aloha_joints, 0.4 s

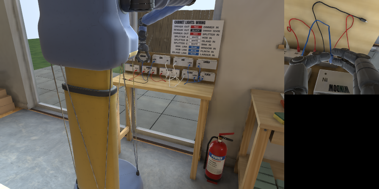R joints 98 20 -117 110 -64 -8 84, 684 -7 1004, 11 1 -99, -8 100 0, 2, tips 0 -14 159, 15 8 161, -15 12 161. Torso joints 882. Camera -964 -661 1377, 86 34 -37, 38 -93 1
[1.707, 0.343, -2.046, 1.918, -1.111, -0.132, 1.457, 0.01, 0.000, -0.014, 0.159, 0.015, 0.008, 0.161, -0.015, 0.012, 0.161, 0.882]

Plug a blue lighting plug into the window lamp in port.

[1.709, 0.344, -2.044, 1.861, -1.118, -0.110, 1.488, 0.00, 0.000, -0.003, 0.152, 0.015, -0.002, 0.155, -0.015, 0.000, 0.155, 0.882]
